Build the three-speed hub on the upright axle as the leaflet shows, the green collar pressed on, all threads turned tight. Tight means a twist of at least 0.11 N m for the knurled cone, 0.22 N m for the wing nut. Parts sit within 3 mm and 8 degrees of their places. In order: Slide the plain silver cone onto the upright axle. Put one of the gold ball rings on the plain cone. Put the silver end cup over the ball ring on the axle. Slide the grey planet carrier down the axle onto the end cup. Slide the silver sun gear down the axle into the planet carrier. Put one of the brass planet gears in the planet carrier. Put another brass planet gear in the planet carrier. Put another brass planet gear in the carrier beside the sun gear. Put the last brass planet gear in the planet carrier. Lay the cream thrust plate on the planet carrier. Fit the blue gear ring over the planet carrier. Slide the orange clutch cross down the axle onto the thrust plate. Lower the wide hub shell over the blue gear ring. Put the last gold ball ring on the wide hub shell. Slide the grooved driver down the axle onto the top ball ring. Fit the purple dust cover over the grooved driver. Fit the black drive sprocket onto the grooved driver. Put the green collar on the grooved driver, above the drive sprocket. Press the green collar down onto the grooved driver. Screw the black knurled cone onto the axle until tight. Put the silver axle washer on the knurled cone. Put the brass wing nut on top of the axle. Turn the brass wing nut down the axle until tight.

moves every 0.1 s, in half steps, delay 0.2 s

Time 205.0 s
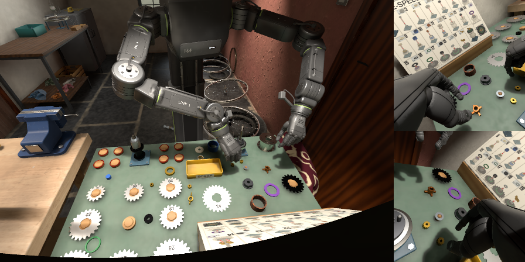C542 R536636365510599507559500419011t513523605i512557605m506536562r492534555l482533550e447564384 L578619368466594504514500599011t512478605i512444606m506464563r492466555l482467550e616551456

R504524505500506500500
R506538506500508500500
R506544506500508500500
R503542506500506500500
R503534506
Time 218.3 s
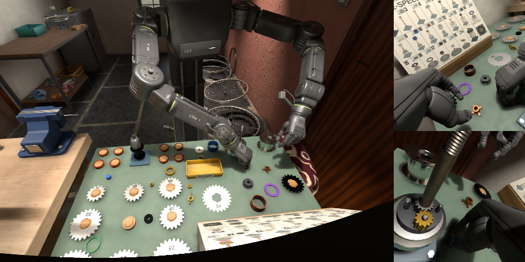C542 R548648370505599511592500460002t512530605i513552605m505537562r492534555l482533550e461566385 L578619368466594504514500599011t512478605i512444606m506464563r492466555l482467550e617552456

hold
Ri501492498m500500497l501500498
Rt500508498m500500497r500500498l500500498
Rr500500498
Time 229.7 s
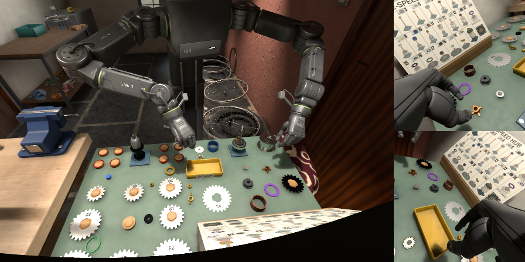C542 R494618365510599507559499419010t513523605i513555605m505537562r491534555l482533550e404556398 L577619368466594504514500599011t512478605i512444606m506464563r492466555l482467550e616552456

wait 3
R501500503
hold
hold
R500498504
hold
hold
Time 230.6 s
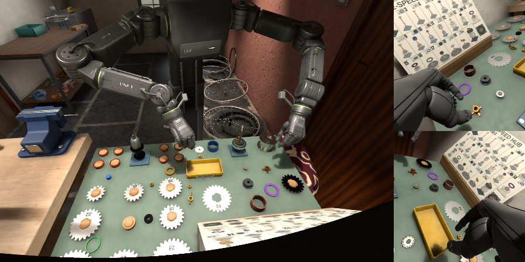C542 R494618365510599507559500419010t513523605i513555605m505537562r491534555l482533550e404556398 L577619368466594504514500599011t512478605i512444606m506464563r492466555l482467550e616552456

B500499499
B504492491
B510479476
B516465460
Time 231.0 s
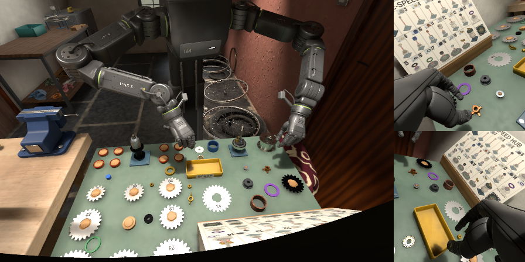C542 R494618365510599507559500419010t513523605i513555605m505537562r491534555l482533550e404556398 L577619368466594504514500599011t512478605i512444606m506464563r492466555l482467550e616552456

B520455450
B522452446
B521454448
B517462456
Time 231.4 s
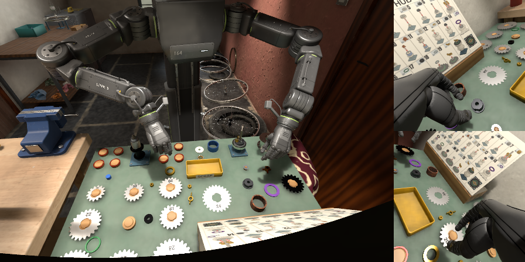C542 R464619354511599505547500412010t513523605i513555605m505537562r491534555l482533550e376556399 L548619345467594509526500596011t512478605i512444606m506464563r492466555l482467550e594552423

B511474470
B505489487
hold
hold
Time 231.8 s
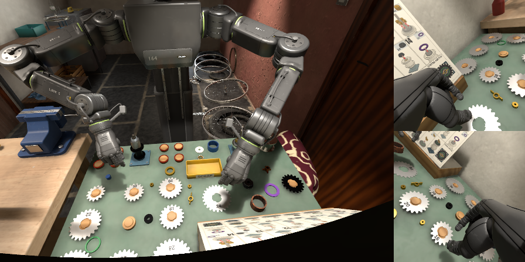C542 R436619347512599504537499407010t513523605i513555605m505537562r491534555l482533550e358556401 L517618329469594513538500593011t512478605i512444606m506464563r492466555l482467550e578552406

R503500499
R495502497501500498500
R492502498
hold
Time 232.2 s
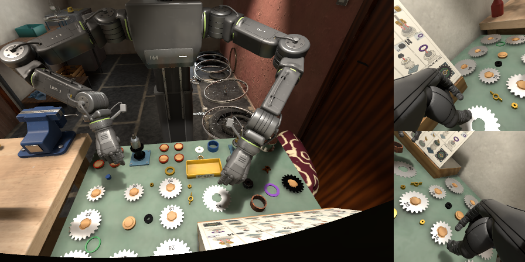C542 R439618348511599504537499407010t513523605i513555605m505537562r491534555l482533550e359556401 L520619330467594513537501593011t512478605i512444606m506464563r492466555l482467550e579552406

hold
hold
hold
hold
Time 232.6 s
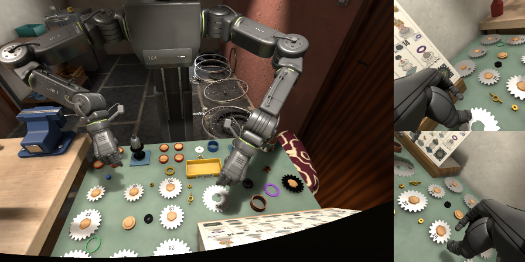C542 R437618347512599504537500407010t513523605i513555605m505537562r491534555l482533550e358556401 L519619330468594513537500593011t512478605i512444606m506464563r492466555l482467550e578552406

hold
L480504507
L458510513
L429516519498500496500
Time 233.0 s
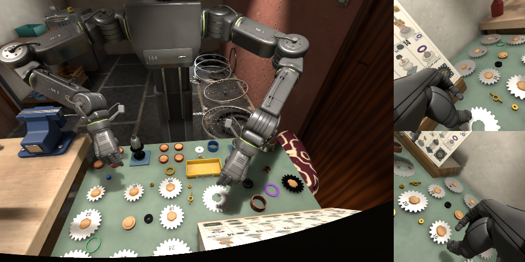C542 R438618347512599504537500407010t513523605i513555605m505537562r491534555l482533550e359556401 L519619330468594513537500593011t512478605i512444606m506464563r492466555l482467550e578552406

L405522524497502494500
L390526526496502491500
L383526527495502488500
L380528528495502485500
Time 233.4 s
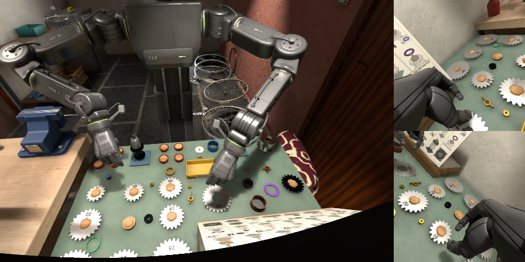C542 R438618347512599504537500407010t513523605i513555605m505537562r491534555l482533550e359556401 L507622333470595512538500593011t512478605i512444606m506464563r492466555l482467550e573552400

L378528527494500487500e428538461
L378528527494500487500e419538460
L381528526494500487500
L385530526494502487500
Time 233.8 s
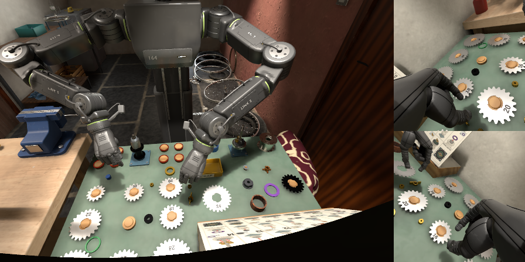C542 R438618347512599504537500407010t513523605i513555605m505537562r491534555l482533550e359556401 L489627336477597510539499592011t512478605i512444606m506464563r492466555l482467550e564556395

L394532524494502487500
L414530522494502490500
L438526515495500493500
L466516510
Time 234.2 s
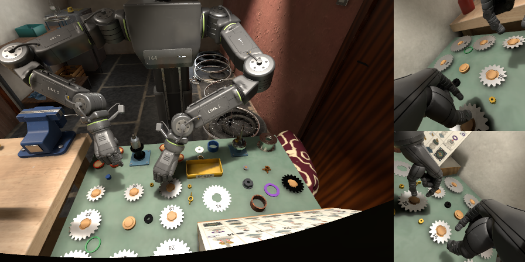C542 R437618347512599504537500407010t513523605i513555605m505537562r491534555l482533550e359556401 L468632341485599507540499592011t512478605i512444606m506464563r492466555l482467550e549563389

L487508506
hold
hold
hold
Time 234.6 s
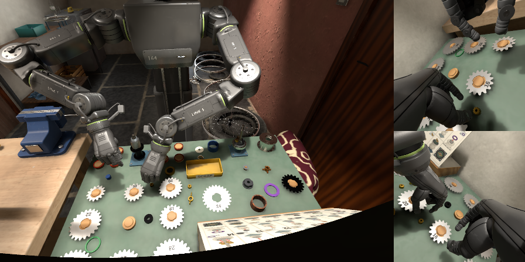C542 R437618347512599504537500407010t513523605i513555605m505537562r491534555l482533550e359556401 L460636343489599505540500592011t512478605i512444606m506464563r492466555l482467550e541567388

L501510503500504500500
L499524502500506500500e489502498
L498538503500508500500e485514503
L498542503498508499500e484518504
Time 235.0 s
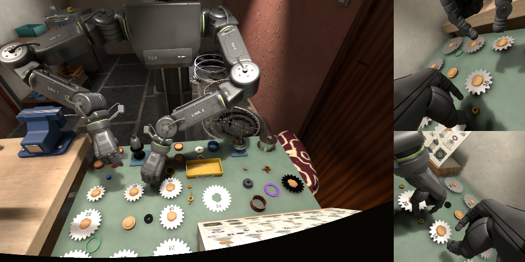C542 R437618347512599504537500407010t513523605i513555605m505537562r491534555l482533550e359556401 L460638343489599505541500591011t512478605i512444606m506464563r492466555l482467550e540567388

L498542503
L498534503500504500500
L500520504
L500510504
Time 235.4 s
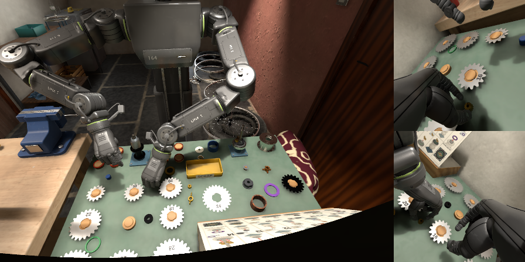C542 R437618347512599504537500407010t513523605i513555605m505537562r491534555l482533550e359556401 L459645343490599505544500590011t512478605i512444606m506464563r492466555l482467550e538570389

hold
hold
hold
L502502501
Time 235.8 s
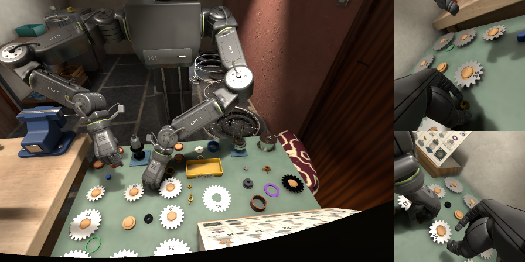C542 R437618347512599504537500407010t513523605i513555605m505537562r491534555l482533550e359556401 L459647343489599506545499589011t512478605i512444606m506464563r492466555l482467550e537571390

L500506500t500496500i500504500
Lt500494500i501506500
L501502503t500494500i501507500
Lt500494500i501507500
Lt500495500i501507500
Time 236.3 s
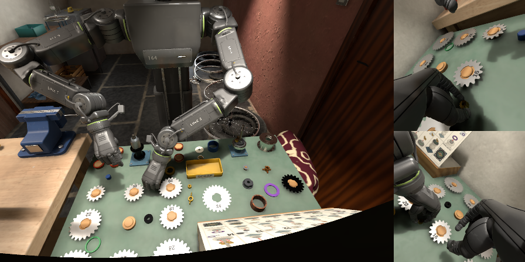C542 R437618347512599504537500407010t513523605i513555605m505537562r491534555l482533550e359556401 L459648343489599506545499589004t512473605i513449606m506464563r492466555l482467550e537572390

Lt501497499i501505498
Lt501493497i502509496m500500498r500500499l500500499
Lt501491497i501510496m500500497r500500497l501500498
Lt501489497i501510497
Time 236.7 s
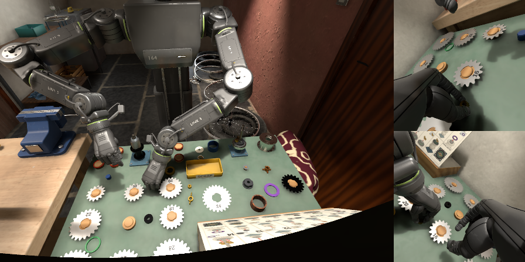C542 R437618347512599504537500407010t513523605i513555605m505537562r491534555l482533550e359556401 L459648343489599506545500589002t512472605i514451606m506464562r492466555l482467550e537572390

Lt501490497i501509497m500500497l501500498
Lm500500497r500500498l500500498
L502500501r500500498l500500498
Lm500500497r500500498l500500498
hold
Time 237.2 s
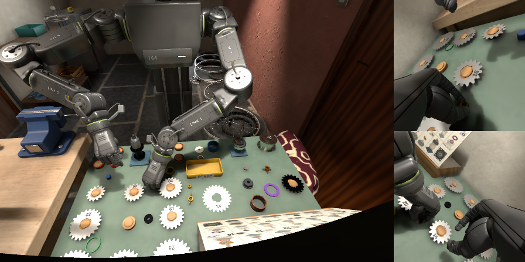C542 R437618347512599504537500407010t513523605i513555605m505537562r491534555l482533550e359556401 L459648343489599506545499589001t512472605i513452606m506464558r492467552l483467547e537572390

Lm500500497r500499498l500499498
L502494501
L502486501
L503478502m500499499r499499499l500499499
L509474505
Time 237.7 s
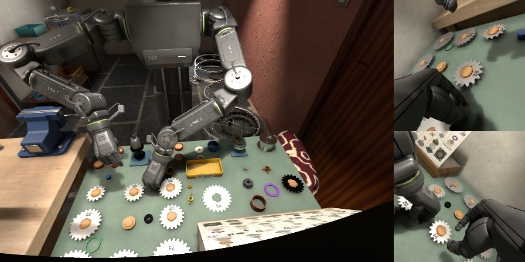C542 R437618347512599504537500407010t513523605i513555605m505537562r491534555l482533550e359556401 L459648343489599506545499589001t512472605i513452606m506463554r492466549l482466544e537572390

L518474508
L530474513
L547474515
L562476520e561478510
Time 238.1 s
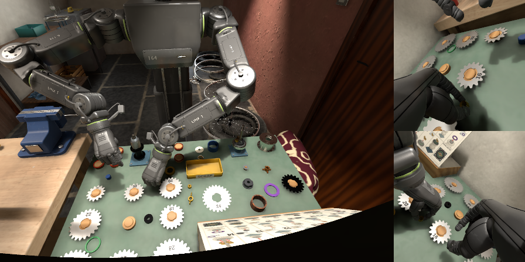C542 R437618347512599504537500407010t513523605i513555605m505537562r491534555l482533550e359556401 L461643343489599506545500589002t512472605i513452606m506462554r491465548l482465543e541569390

L571478525e570474515
L579480527e573476522
L581480528e575476527
L581482528500500500500e573478530
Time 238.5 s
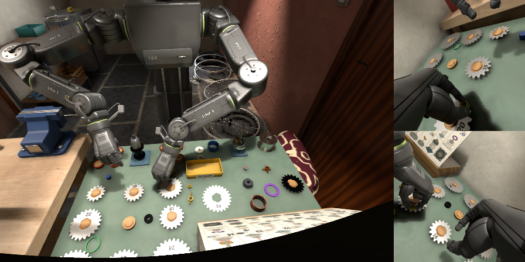C542 R437618347512599504537500407010t513523605i513555605m505537562r491534555l482533550e359556401 L470640346489599506545500589002t512472605i513452606m506462554r491465548l482465543e550567391

L582484527e570478534
L582486527e567478536
L583488528e566476541
L583488528e562472541
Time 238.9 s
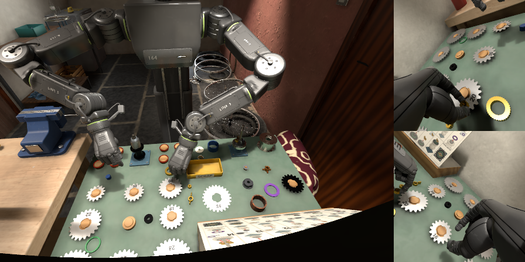C542 R437618347512599504537500407010t513523605i513555605m505537562r491534555l482533550e359556401 L484637350489599505545500589002t512472605i513452606m506462554r491465548l482465543e563563396

L582488527500498500500
L582488527500494500500
L581490528500492500500
L581490528500490500500
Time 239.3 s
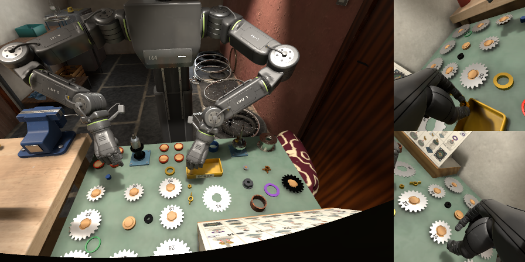C542 R438618347512599504537500407010t513523605i513555605m505537562r491534555l482533550e359556401 L498635354489599505544500590002t512472605i513452606m506462554r491465548l482465543e574559404

L581490528500490500500
L581490528500488500500
L582490529500488500500e541474556
L581490531503488499500t502490497r500499499e539472557
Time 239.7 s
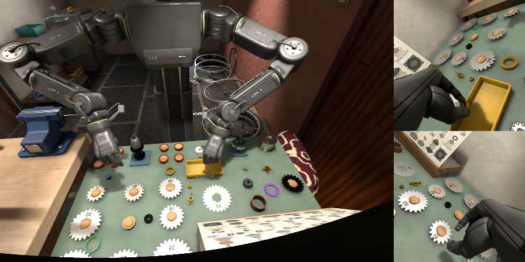C542 R438618347512599504537500407010t513523605i513555605m505537562r491534555l482533550e359556401 L514633359489599504539501592002t512472605i513452606m506462554r491465548l482465543e586555417

L580490533503490499500e537472561
L578490533500490500500
L578490533500488500500
L577488535500488500500
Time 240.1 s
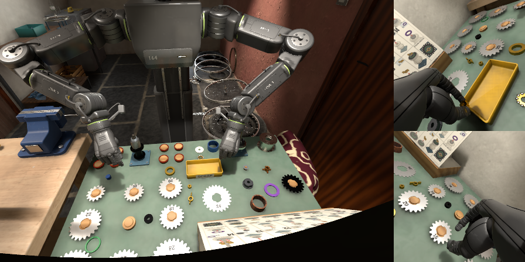C542 R438618347512599504537500407010t513523605i513555605m505537562r491534555l482533550e359556401 L527631363488599504533500594002t513472605i513452606m506462554r491464548l482465543e592552425

L576488537500488500500
L575488539500490500500
L568488542500490500500
L557488542501490498500
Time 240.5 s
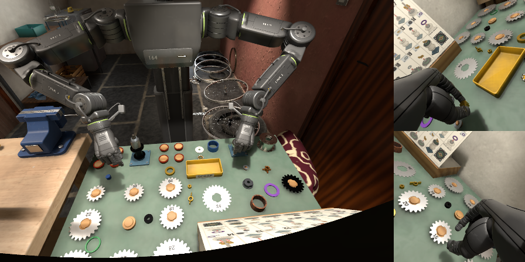C542 R438618347512599504537500407010t513523605i513555605m505537562r491534555l482533550e359556401 L542629370488599503525501597002t513472605i513452606m506462554r491464547l482465543e598548441

L541488545501492498500
L526490547500492500500
L514492547500494500500
L504494549500494500500
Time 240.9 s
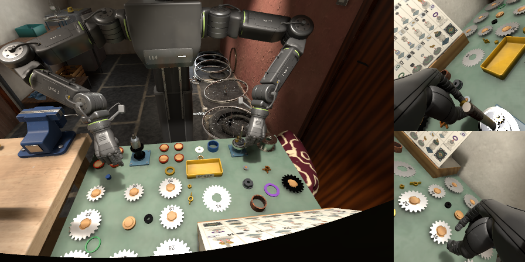C542 R438618347512599504537500407010t513523605i513555605m505537562r491534555l482533550e359556401 L551628376488599502520500598002t513472605i513452606m506462554r491464547l482465543e600546449

L500500544500494500500
L501506535500494500500
L500508523
L499506513
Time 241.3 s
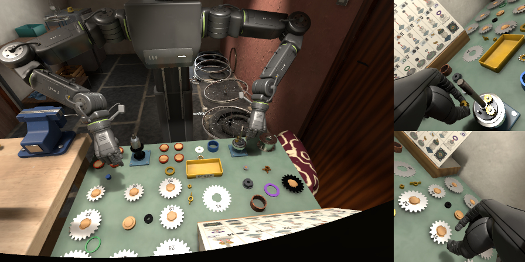C542 R438618347512599504537500407010t513523605i513555605m505537562r491534555l482533550e359556401 L553627385488599501516501599002t513472605i513452606m506462554r491464547l482465543e600544459

hold
hold
hold
hold
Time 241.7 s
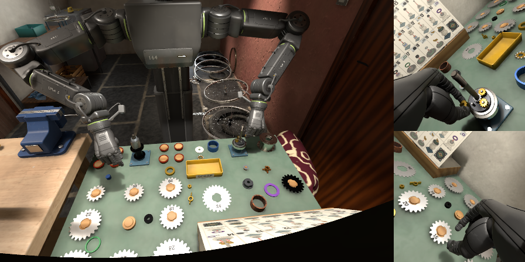C542 R438618347512599504537500407010t513523605i513555605m505537562r491534555l482533550e359556401 L553628387488599501515500599002t513472605i513452606m506462554r491464547l482465543e600544460

hold
hold
L497500501
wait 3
L495498501500496500500
L490498501500494500500
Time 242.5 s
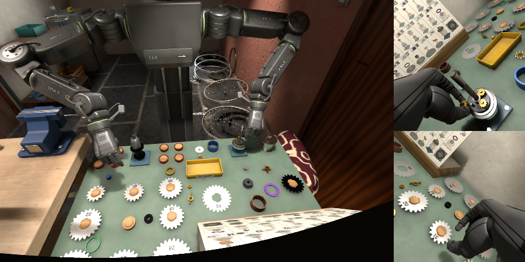C542 R438618347512599504537500407010t513523605i513555605m505537562r491534555l482533550e359556401 L553628387488599501515500599002t513472605i513452606m506462554r491464547l482465543e600544459

L487500502500492500500
L487500502500492500500
L492502502
L495502501
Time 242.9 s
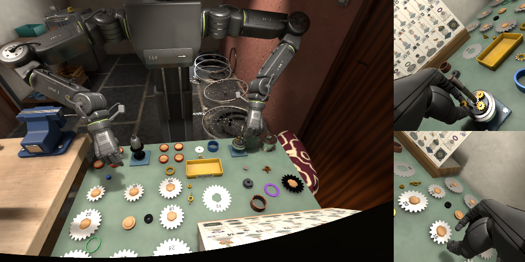C542 R438618347512599504537500407010t513523605i513555605m505537562r491534555l482533550e359556401 L551628387488599501511500599002t513472605i513452606m506462554r491464547l482465543e600545458

L497506501
L499510502
L499514502
L499514502
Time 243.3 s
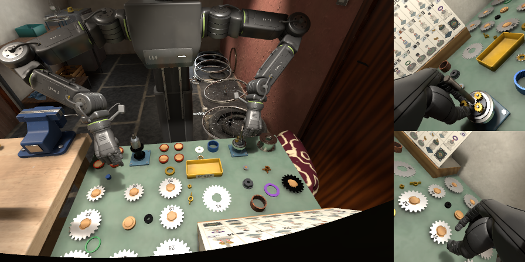C542 R438618347512599504537500407010t513523605i513555605m505537562r491534555l482533550e359556401 L551629387488599501510500600002t513472605i513452606m506462554r491464547l482465543e600545457

L499514502
L499512502
L499508502
hold
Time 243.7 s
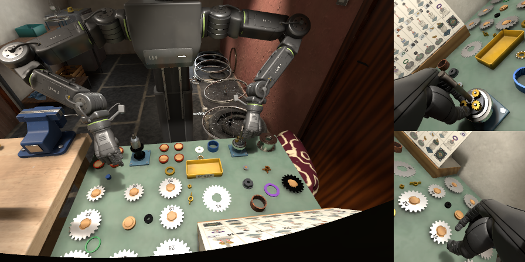C542 R438618347512599504537500407010t513523605i513555605m505537562r491534555l482533550e359556401 L551632387488599501510500600002t513472605i513452606m506462554r491464547l482465543e600546456

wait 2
Lt501495499i501504499
Lt500501500i500501500
Li500499500
Lt500501500i500498500
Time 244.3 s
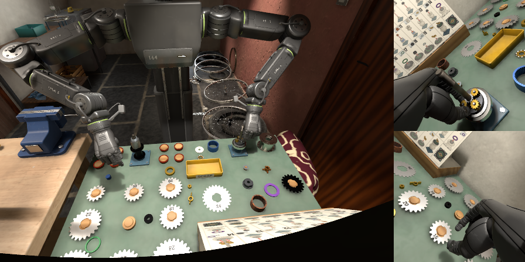C542 R438618347512599504537500407010t513523605i513555605m505537562r491534555l482533550e359556401 L551632387488599501510500600003t513472605i513452606m506462554r491464547l482465543e600546455

Lt500501500i499497500
Lt500502500i499496500
Lt500505500i499492500m500500502r500500501l500500501
Lt500504500i499492500m500499504r500502505l500501504
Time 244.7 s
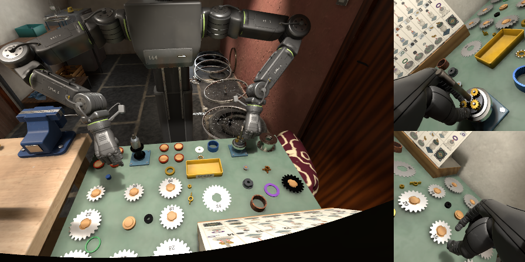C542 R438618347512599504537500407010t513523605i513555605m505537562r491534555l482533550e359556401 L551632387488599501510500600006t512475605i513450605m506462554r491464547l482465543e600546455

Lt500501500i499493500m500501506
Li499495500m500500504r500501503l500501502
L500492500r500500502l500500501
L501480494i501500500m499500502r500500502l500500501
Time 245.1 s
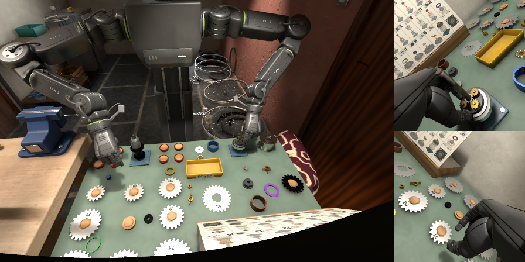C542 R438618347512599504537500407010t513523605i513555605m505537562r491534555l482533550e359556401 L551632387488599501510500600012t512477605i512442605m506463559r491466552l482466547e600546455

L507470481i500502500
L510470462i500503500r500500502l501500501
L506476446m500500501r500500502l501500501
L490484437m500500501l500500501e496500440
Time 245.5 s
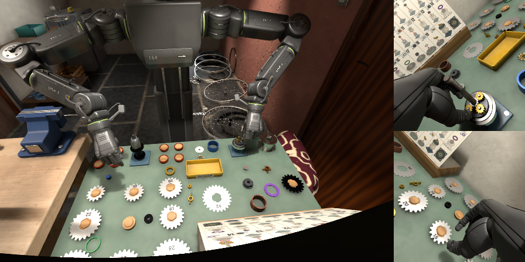C542 R438618347512599504537500407010t513523605i513555605m505537562r491534555l482533550e359556401 L551629384488599501510500600012t512477605i513442605m505463561r491466554l481466548e600546456

L464494431500508500500i500501500l500500501e490506418
L435500425500518500500m500500501e481510394
L409506422500528500500e471512379
L395510423498532499500e460512373
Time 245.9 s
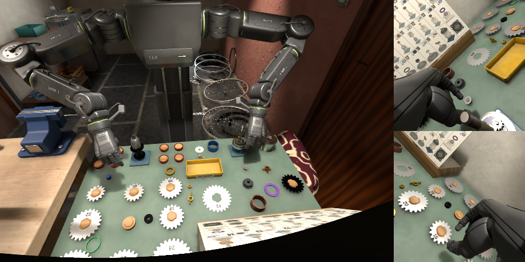C542 R438618347512599504537500407010t513523605i513555605m505537562r491534555l482533550e359556401 L549627373488599502512500599011t512477605i512443605m505463561r491466555l482467549e600546447

L385512427498534499500
L383514430498534499500
L381512431498534499500
L381514434500534500500e416502382
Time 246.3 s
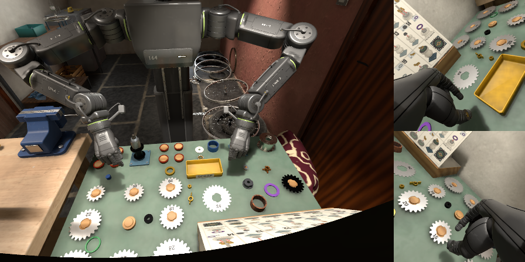C542 R438618347512599504537500407010t513523605i513555605m505537562r491534555l482533550e359556401 L528630358489599505534500594011t512477605i512444605m505463562r491466556l482466549e590548421

L381516434499534502500e406498388
L385518436499534502500e394490392
L399520444497530501500e397490410
L421520457497524501500e410494432
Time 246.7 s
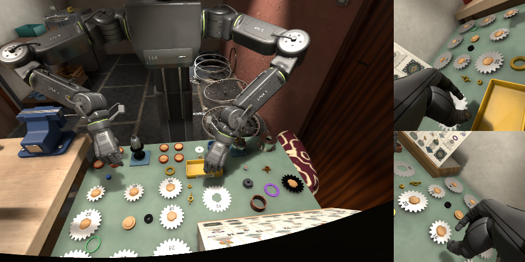C542 R438618347512599504537500407010t513523605i513555605m505537562r491534555l482533550e359556401 L507633347490599507552499585011t512477605i512444605m505463562r491466556l482466549e574548401

L449516473498516499500e436498456
L475510488e465504477
hold
hold
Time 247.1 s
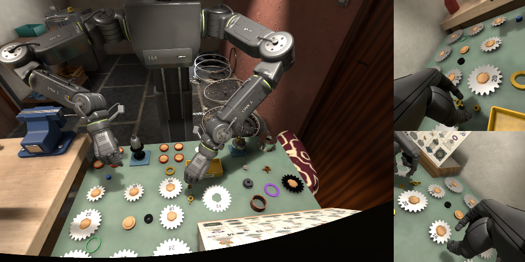C542 R437619347512599504537500407010t513523605i513555605m505537562r491534555l482533550e358556401 L496636340491599508562499578011t512477605i512444605m505463562r491466556l482466549e562547392

L501498503499500502500
hold
hold
hold
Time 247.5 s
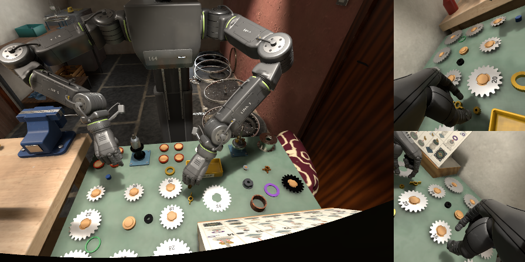C542 R438618347512599504537500407010t513523605i513555605m505537562r491534555l482533550e358556401 L496636340490599508562500578011t512477605i512444605m505463562r491466556l482466549e562548392

Le510520510
Le518544520
Le523558527
Le521564531
Le518568533
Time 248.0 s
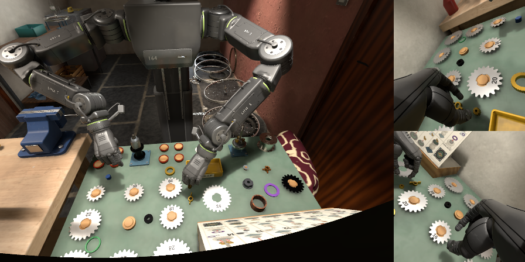C542 R437618347512599504537500407010t513523605i513555605m505537562r491534555l482533550e359556401 L495636340490599508562500578011t512477605i512444605m505463562r491466556l482466549e564553394

Le513564533
hold
hold
hold
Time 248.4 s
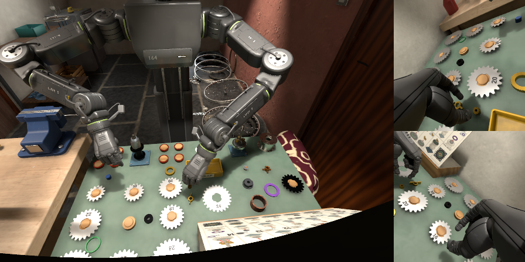C542 R438618347512599504537500407010t513523605i513555605m505537562r491534555l482533550e359556401 L496636340491599508562500578011t512477605i512444605m505463562r491466556l482466549e567564400

hold
L501508503500494500500
L498518503500486500500
L497530505500476500500
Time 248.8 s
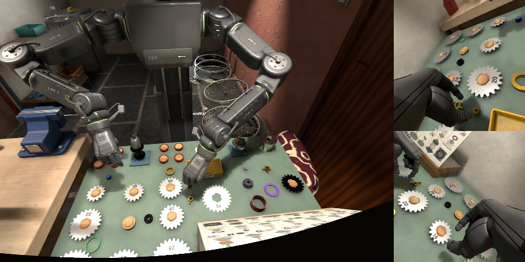C542 R438618347512599504537500407010t513523605i513555605m505537562r491534555l482533550e359556401 L496636340490599508562500578011t512477605i512444605m505463562r491466556l482466549e567564400

L497538505498470499500
L496544507498476499500
L496544507
L497530505499494502500
